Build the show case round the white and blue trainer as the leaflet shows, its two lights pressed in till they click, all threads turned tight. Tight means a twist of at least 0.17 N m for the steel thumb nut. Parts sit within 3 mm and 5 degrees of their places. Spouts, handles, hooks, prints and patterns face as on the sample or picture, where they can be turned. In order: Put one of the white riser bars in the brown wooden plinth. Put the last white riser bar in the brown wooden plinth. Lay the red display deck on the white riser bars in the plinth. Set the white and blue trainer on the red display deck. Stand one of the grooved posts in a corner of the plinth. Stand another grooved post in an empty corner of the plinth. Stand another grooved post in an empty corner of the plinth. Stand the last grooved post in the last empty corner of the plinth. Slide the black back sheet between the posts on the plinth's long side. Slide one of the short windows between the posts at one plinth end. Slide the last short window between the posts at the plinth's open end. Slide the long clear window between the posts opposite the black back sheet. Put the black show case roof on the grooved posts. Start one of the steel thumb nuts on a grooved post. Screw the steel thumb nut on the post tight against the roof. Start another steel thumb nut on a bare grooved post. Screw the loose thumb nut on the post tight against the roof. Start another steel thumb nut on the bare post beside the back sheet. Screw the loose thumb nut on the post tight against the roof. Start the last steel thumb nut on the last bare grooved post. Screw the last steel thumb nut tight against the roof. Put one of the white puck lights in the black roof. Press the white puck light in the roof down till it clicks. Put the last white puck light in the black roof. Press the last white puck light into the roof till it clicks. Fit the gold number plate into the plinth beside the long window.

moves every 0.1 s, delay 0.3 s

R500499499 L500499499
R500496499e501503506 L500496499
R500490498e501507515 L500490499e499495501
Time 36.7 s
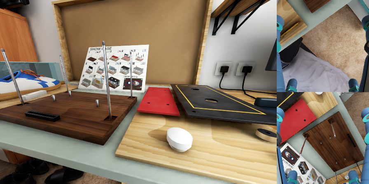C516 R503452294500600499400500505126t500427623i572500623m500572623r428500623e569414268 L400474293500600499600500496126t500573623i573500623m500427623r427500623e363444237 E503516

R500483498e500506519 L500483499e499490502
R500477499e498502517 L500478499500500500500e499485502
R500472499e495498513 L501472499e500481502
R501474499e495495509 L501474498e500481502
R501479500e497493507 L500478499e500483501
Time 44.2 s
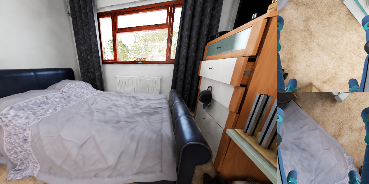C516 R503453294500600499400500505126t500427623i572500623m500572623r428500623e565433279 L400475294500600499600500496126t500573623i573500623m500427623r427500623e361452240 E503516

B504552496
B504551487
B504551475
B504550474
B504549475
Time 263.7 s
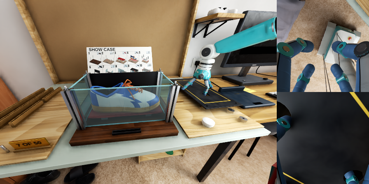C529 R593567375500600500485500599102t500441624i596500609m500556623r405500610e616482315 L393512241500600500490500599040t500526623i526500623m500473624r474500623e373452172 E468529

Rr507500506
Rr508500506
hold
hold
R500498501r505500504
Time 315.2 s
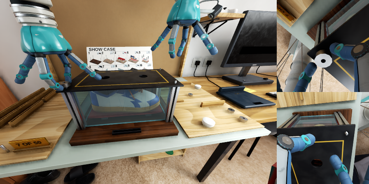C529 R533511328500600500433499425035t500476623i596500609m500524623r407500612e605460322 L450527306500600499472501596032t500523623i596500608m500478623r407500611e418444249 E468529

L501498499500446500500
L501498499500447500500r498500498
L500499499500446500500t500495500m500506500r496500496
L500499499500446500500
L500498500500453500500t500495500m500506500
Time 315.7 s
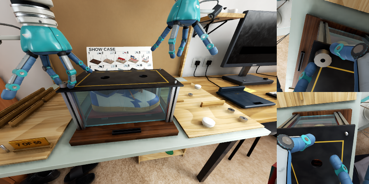C529 R533511328500600500433499425035t500476623i596500609m500524623r407500612e605460322 L450527306500600499404501527032t500523623i596500608m500478623r408500612e424438249 E468529

L500498500500463500500t500495500
L500499499500483500500t500495500m500501499
L501499499500508500500t500491495i498500502m500516492r497500497
L501499499500529500500t500481488i495500504m500530480r499500499
L501499499500544500500t500474481i495500504m500538469r502500502
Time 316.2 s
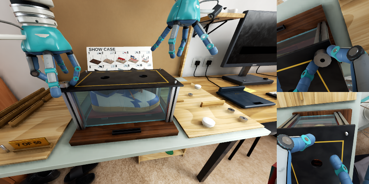C529 R533511328500600500433499425035t500476623i596500609m500524623r407500612e605460322 L450527306501600499414500449021t500517623i596500608m500482624r408500612e431434249 E468529

L500498499500552500500i495500504r504500503
L500498499500555500500i495500504r504500503
L500498499500555500500i495500504r504500503
L500498499501555500500i494500504r504500502e490508500
L500498499501555500500i494500504m500537470r502500501
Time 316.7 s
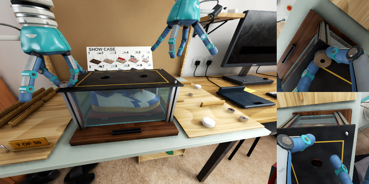C529 R533511328500600500433499425035t500476623i596500609m500524623r407500612e605460321 L450527306501600499401501513017t500515622i591500613m500485623r411500615e426437249 E468529

L500498499500555501500i494500504r502500501
L500498499500555500500i494500503r504500503
L500498499500555500500
L500498499500554500500r503500501
L500498499500554500500i496500502r498500499
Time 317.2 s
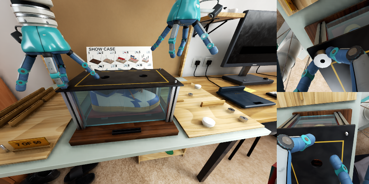C529 R533511328500600500433499425035t500476623i596500609m500524623r407500612e605460321 L450527306500600499462501592017t500515622i583500619m500485623r416500618e420442249 E468529

L500498499500555500500
L500497499500555500500
L500498499500555500500e495506499
L500498499501555500500
L500498499501555500500
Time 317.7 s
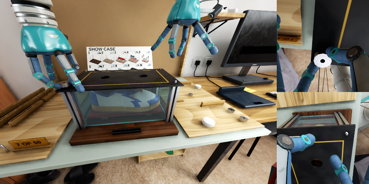C529 R533511328500600500433499425035t500476623i596500609m500524623r407500612e605460321 L450527306500600499561501579016t500515622i576500622m500485623r417500619e415449249 E468529

L500498499500555500500
L500498499500555500500
L500497499500554500500
L500498499500555500500
L500498499500555500500
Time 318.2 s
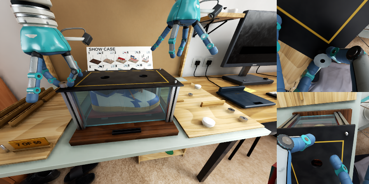C529 R533511328500600500433499425035t500476623i596500609m500524623r407500612e605460321 L450527306500600499599500488016t500515622i576500622m500485623r416500618e412453249 E468529

L500497499500554500500e499504501
L500497499500555500500
L500498499500556500500
L500498499500555500500
L501497499500549500500t500486492m500521488
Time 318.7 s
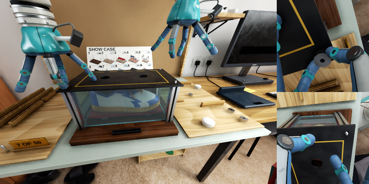C529 R533511328500600500433499425035t500476623i596500609m500524623r407500612e605460321 L450528306500600499540499408016t500515622i576500622m500485623r416500618e410458249 E468529

L501497499500537500500t500501500m500501500
L500498499500524500500t500502500m500499500
Lt500502500m500498500
L501498499500502500500t500503499m500497499
Lt500505500i506500497m500496499r496500498
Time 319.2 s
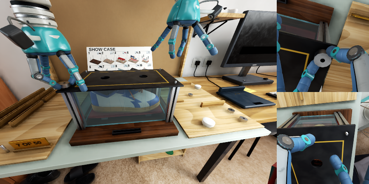C529 R533511328500600500433499425035t500476623i596500609m500524623r407500612e605460321 L450527306500600499456500410020t500517623i576500622m500483624r416500618e409461249 E468529

Lt500504500i512500493m500496499r495500496
Lt500502501i513500492m500497500r494500496
L500499499500498500500i512500492r492500494
L500499499500489500500i509500493r492500494
L500499499500476500500t500501500i507500494
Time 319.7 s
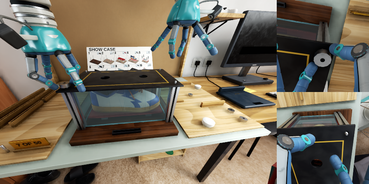C529 R533511328500600500433499425035t500476623i596500609m500524623r407500612e605460322 L450527306501600499452500412030t500522623i583500618m500479623r413500616e409461249 E468529

L501499499500462500500i505500496r497500497e502494500
L501499499500451501500i503500498r498500498
L501498500500447500500r498500498
L500498500500445500500r497500497
L500498499500445500500
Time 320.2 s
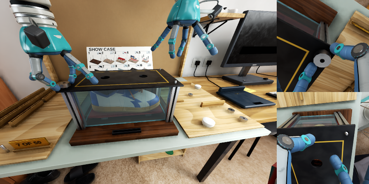C529 R533511328500600500433499425035t500476623i596500609m500524623r407500612e605460322 L450527306500600499494499400032t500523623i595500609m500478623r406500611e409460249 E468529

L501499499500446500500e504490500
L500499499500446500500
L500498499500445500500
L500498499500445500500
L501498500500445500500
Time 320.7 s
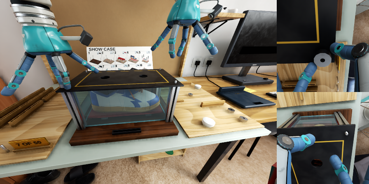C529 R533511328500600500433499425035t500476623i596500609m500524623r407500612e605460322 L450527306500600499583499445032t500523623i596500609m500478623r406500611e411456249 E468529

L501499500500446500500
L500499499500446501500
L500499499500445501500e507489500
L501498499501445500500
L501498500501445500500
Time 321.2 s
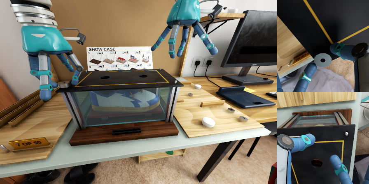C529 R533511328500600500433499425035t500476623i596500609m500524623r407500612e605460322 L450527306500600499590500544032t500523623i596500609m500478623r406500611e412452249 E468529

L500498499500445500500
L500499499500445500500
L501498499500446500500e510488500
L501499499500445500500
L500498500500445500500
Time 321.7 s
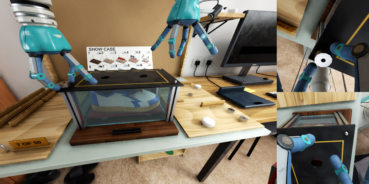C529 R533511328500600500433499425035t500476623i596500609m500524623r407500612e605460322 L450527306500600499507501600032t500523623i596500609m500478623r406500611e416447249 E468529

L500498500500445500500
L500499499500445500500
L501499499500445500500
L501498499500445500500t500496500m500503500
L500498500500445500500t500495500m500504500
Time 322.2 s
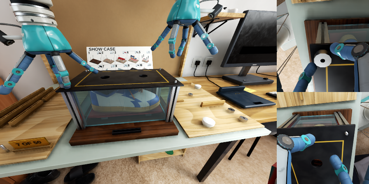C529 R533511328500600500433499425035t500476623i596500609m500524623r407500612e605460322 L450527306500600499418501557032t500523623i596500609m500478623r406500611e421441249 E468529

L501499500500448500500t500495500m500504500
L501498499500458500500t500495500m500504500
L500498499500471500500t500495500m500504500
L500499499500494500500t500500499m500504500
L501499499500518500500t500495497m500507497r498500498
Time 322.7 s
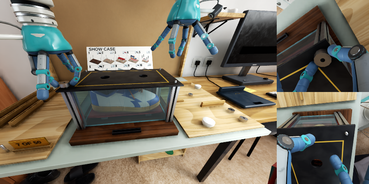C529 R533511328500600500433499425035t500476623i596500609m500524623r407500612e605460322 L450527306501600499405500468024t500518623i596500609m500481623r406500611e428436249 E468529

L501499499500538500500t500484491i498500502m500521487r499500500
L500499499500550500500t500475484i495500504m500532476r502500502
L500498499500554500500t500473481i494500505m500535472r505500504
L500498499500555500500t500474482i495500504r505500504e489508500
L500498499501555500500i495500504r506500504
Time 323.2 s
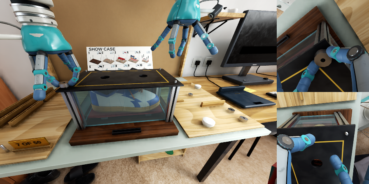C529 R533511328500600500433499425035t500476623i596500609m500524623r407500612e605460322 L450527306501600499404500473018t500516623i596500609m500484622r407500611e428436249 E468529

L501498499501554500500i495500504r504500503
L500498499500555500500i495500504r504500502
L500498499500554500500i497500502r504500503
L500498499500555500500
L500498499500555501500i499500500r503500502
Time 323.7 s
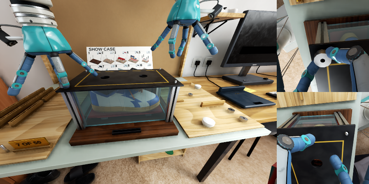C529 R533511328500600500433499425035t500476623i596500609m500524623r407500612e605460321 L450527306501600499436501576016t500514622i587500616m500485622r413500616e421441249 E468529

L500498499500555500500i498500501r500500499
L500498499500554500500i497500502
L500498499501554500500i496500502r501500500
L500498499500555500500r505500503e495506499
L500498499500555500500
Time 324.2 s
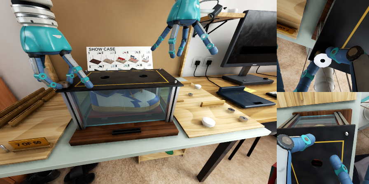C529 R533511328500600500433499425035t500476623i596500609m500524623r407500612e605460321 L450527306500600499534501594016t500515622i584500618m500485622r418500619e415448249 E468529

L500498499500555500500i497500501r505500502
L500498499500554500500
L500498499500554500500i497500501
L500498499500555500500i498500501r501500501
L500498499500555500500
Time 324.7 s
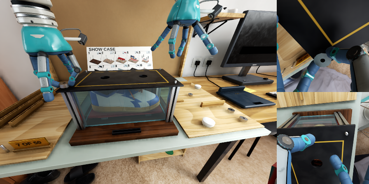C529 R533511328500600500433499425035t500476623i596500609m500524623r407500612e605460321 L450527306500600499598500519016t500515622i578500621m500485622r423500621e412452249 E468529

L500498499500555500500
L500498499500555500500e498505500
L500498499500555500500
L500498499500555500500
L500498499500555500500
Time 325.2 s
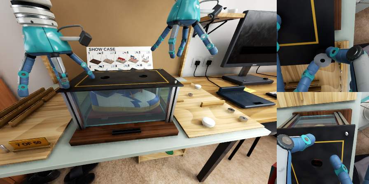C529 R533511328500600500433499425035t500476623i596500609m500524623r407500612e605460322 L450527306500600499566499425016t500515622i576500622m500485622r424500622e410457249 E468529

L500498499500554500500t500480488m500528481
L500498499500544500500t500493497m500511495
L500498499500531500500t500501500m500499500
L500498499500517500500t500502500m500498500
Lt500503499m500498499
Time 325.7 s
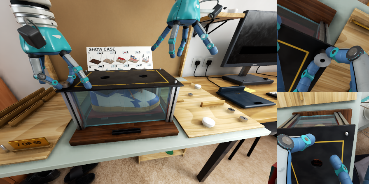C529 R533511328500600500433499425035t500476623i596500609m500524623r407500612e605460321 L450527306500600499471499404017t500515622i576500622m500485622r425500622e409461249 E468529

Lt500503499m500498499
Lm500498500
Lt500502500
Lt500502501i509500495m500498501r491500495
L502498499t500502501i512500494r485500491
